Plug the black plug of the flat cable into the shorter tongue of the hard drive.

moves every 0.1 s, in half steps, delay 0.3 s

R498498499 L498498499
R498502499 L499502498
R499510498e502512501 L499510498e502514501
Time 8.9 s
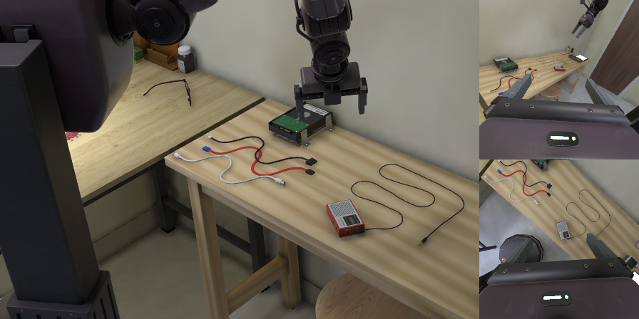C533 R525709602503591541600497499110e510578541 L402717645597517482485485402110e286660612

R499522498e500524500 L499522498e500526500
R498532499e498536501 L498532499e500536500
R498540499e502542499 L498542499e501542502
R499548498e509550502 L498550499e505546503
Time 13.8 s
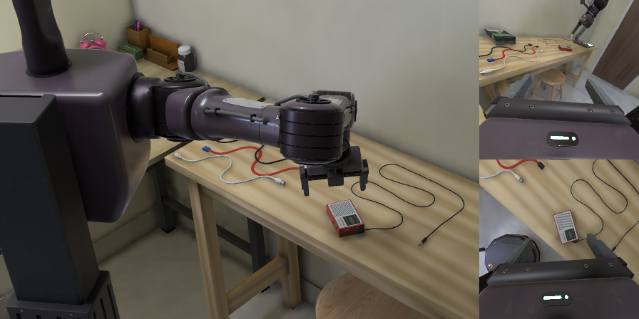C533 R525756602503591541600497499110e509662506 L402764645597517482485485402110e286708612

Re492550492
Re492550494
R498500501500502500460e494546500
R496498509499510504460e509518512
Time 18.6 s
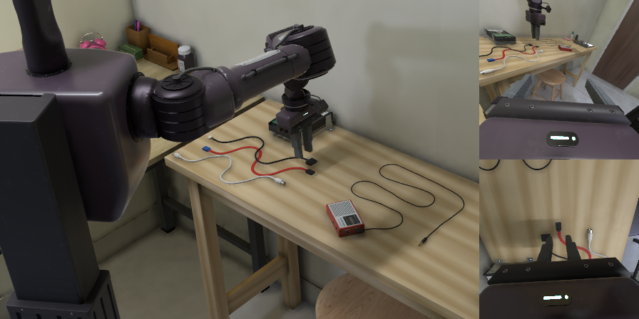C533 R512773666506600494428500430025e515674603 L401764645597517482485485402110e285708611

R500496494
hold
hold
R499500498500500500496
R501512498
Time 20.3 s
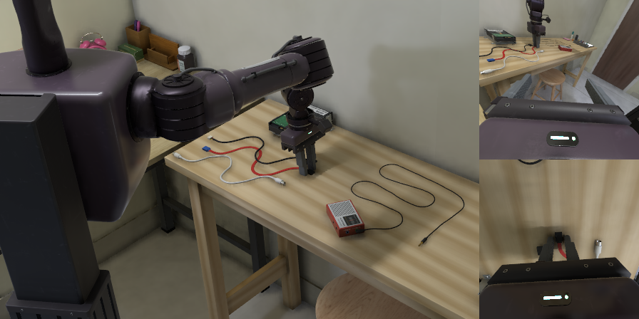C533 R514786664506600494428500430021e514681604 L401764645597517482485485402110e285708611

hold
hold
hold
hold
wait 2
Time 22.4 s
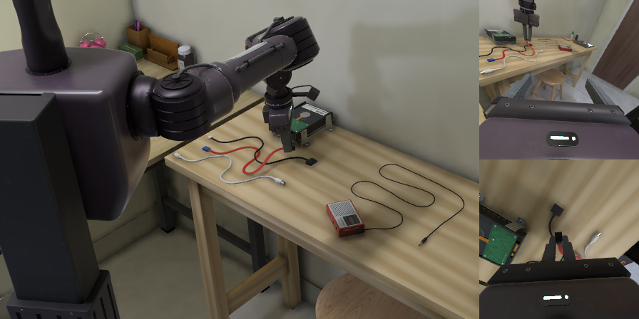C533 R502775677509600499489500401013e507672612 L402764645597517482485485402110e286708611

R480496528502462499500
R482500527502462499500
R485500529500464500500
R485502531500464500500
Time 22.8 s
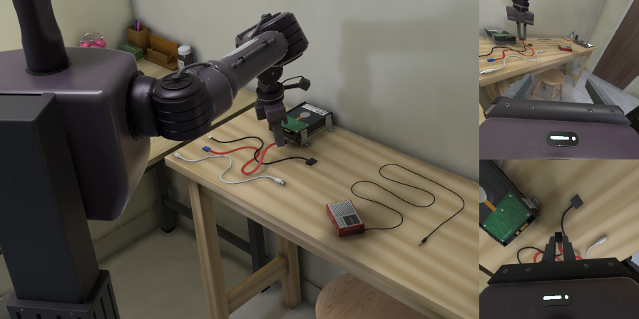C533 R497774683509600501519499402013e501672616 L401764645597517482485485402110e286708611

R487502530500462500500
R492504531500462500500e464524522
R498506532502464499500e466528521
R504508524502474499500e470528518
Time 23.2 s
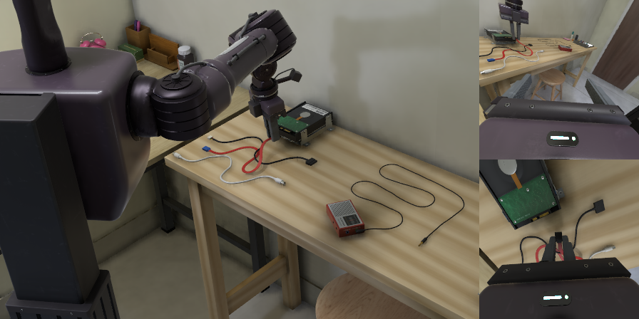C533 R494775690508600504546500411013e495672621 L401764645597517482485485402110e286708611

R508504516502486499500
R508504506500494500500
hold
hold
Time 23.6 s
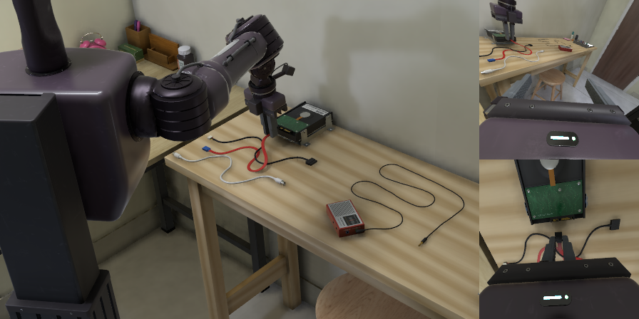C533 R493776698507600506567500426013e489676624 L401764645597516482485485402110e286708611

hold
hold
hold
hold
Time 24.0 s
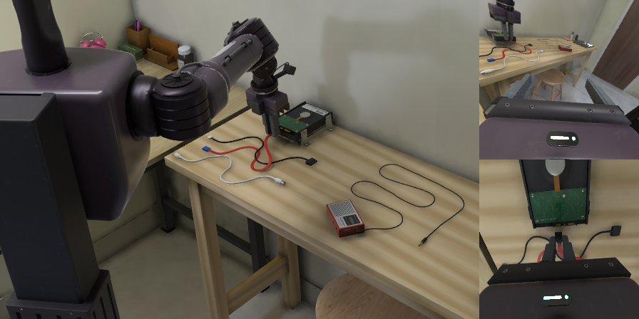C533 R494777699507600506569500428013e487678625 L401764645597516482485485402110e286708611

R500498494
hold
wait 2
R504498501501500502500
R507498504
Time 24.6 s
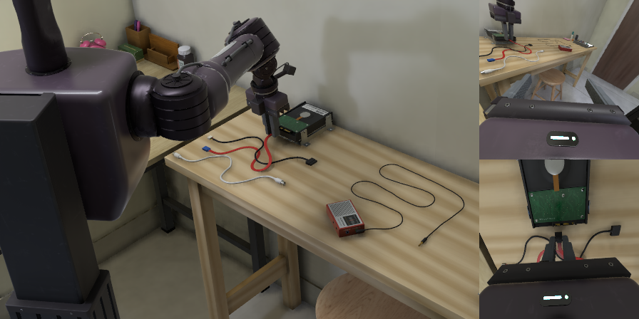C533 R494777699507600506569500428013e487677625 L401764645597517482485485402110e286708611

R509500504
R507500502
R507498502
R507498502
R509498504
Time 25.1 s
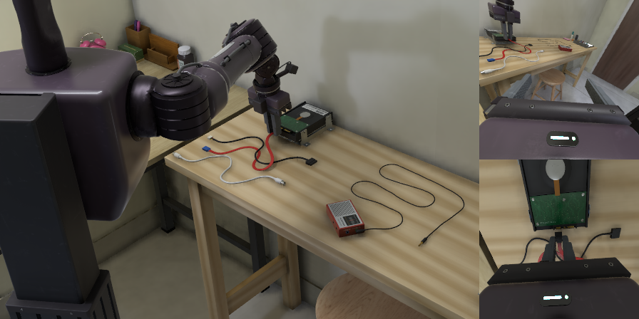C533 R495777700506600506569500428013e486679626 L401764645597517482485485402110e286708611

R510498506
R512500507
R515500510
R518500512 L502500499
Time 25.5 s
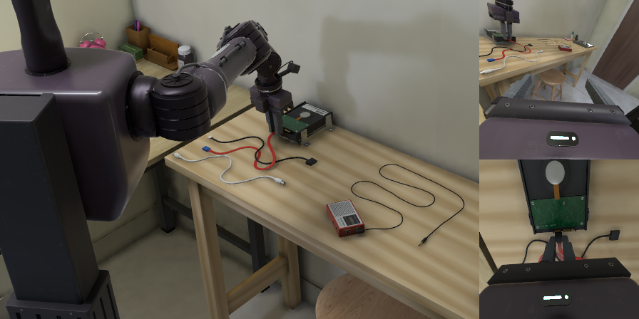C533 R496777701506600505569500428013e483680627 L401764645597516482485485402110e286708611

R518500514
hold
R513500509
R509500502
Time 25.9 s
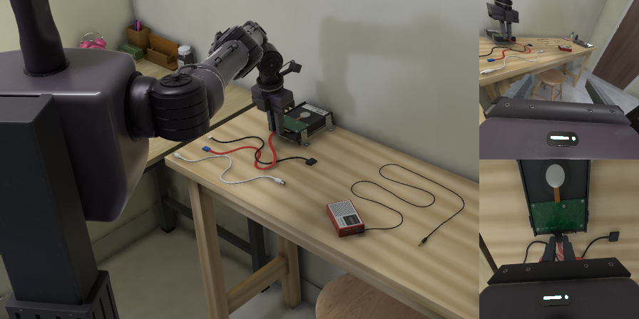C533 R497777701505600505569500428013e478683628 L401764645597516482485485402110e286708611

R501500498
R498498494
R496498493
hold
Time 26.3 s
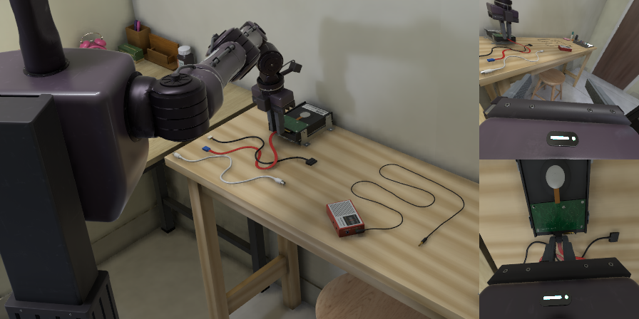C533 R497777702505600505569500428013e479683628 L401764645597516482485485402110e286708611

L499498496
hold
hold
R496498493500500500522
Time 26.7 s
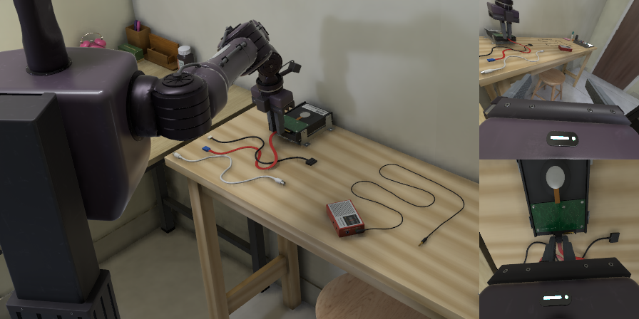C533 R497777702506600506569500428013e483680627 L402764646597517482485485402110e286708611

hold
R496498493499500502500
hold
hold
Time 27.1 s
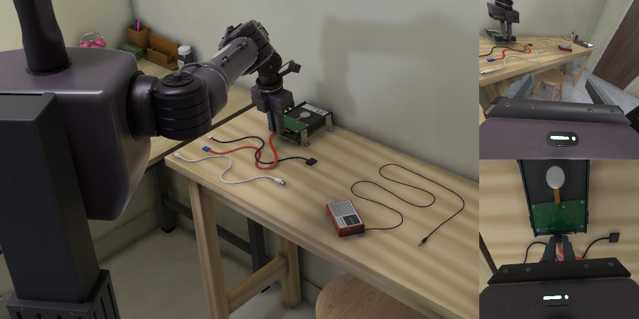C533 R497777702507600507569500428013e484680626 L401764645597517482485485402110e286708611

hold
hold
hold
hold
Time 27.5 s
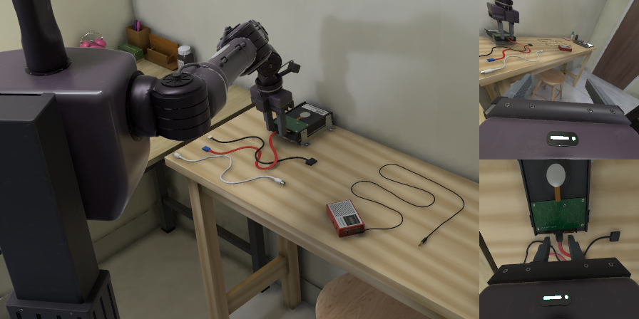C533 R496777701506600506569500428035e483681627 L401764645597516482485485402110e286708611

hold
R496476491500500500535
R490450486
R489428482
R487420481
R487426483
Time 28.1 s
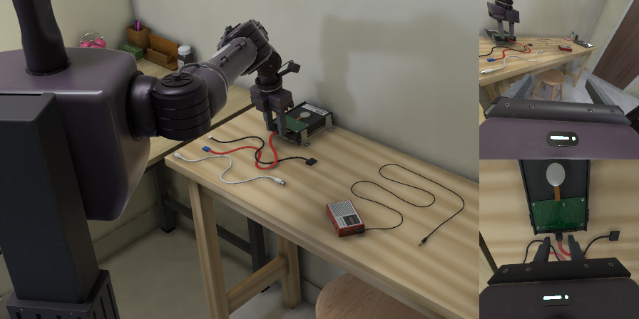C533 R496775701506600506569500428035e484679626 L401764645597516482485485402110e286708611

R490444486500500500500
R494470491
R498490494
hold
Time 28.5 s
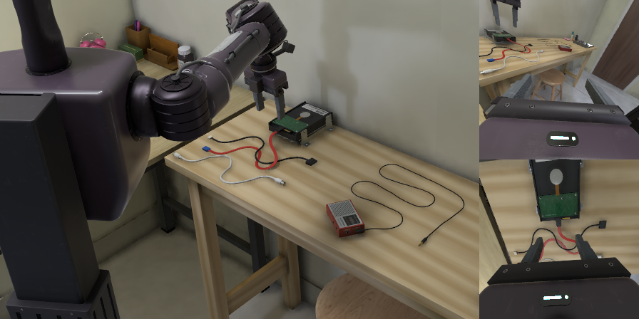C533 R493759698506600506569500428070e492667622 L401764645597516482485485402110e286708611

hold
hold
hold
hold
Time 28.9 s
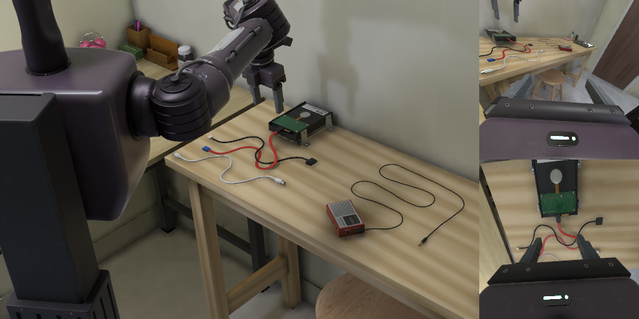C533 R493756697506600506569500428070e493665621 L401764645597517482485485402110e286708611

hold
hold
hold
hold
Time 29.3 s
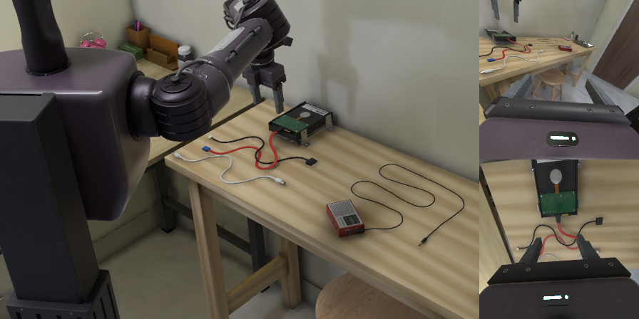C533 R493756697506600506569500428070e493665621 L401764645597516482485485402110e286708611

hold
hold
hold
hold
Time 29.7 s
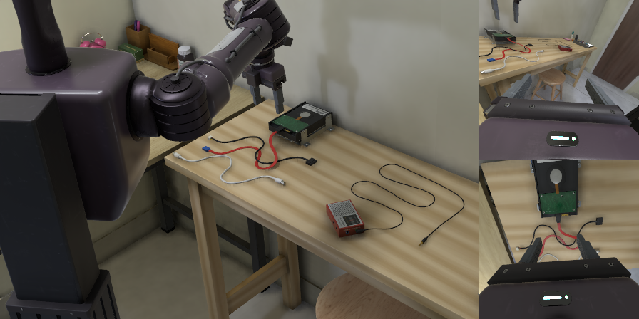C533 R493756697506600506569500428070e493665621 L401764645597517482485485402110e286708611

done
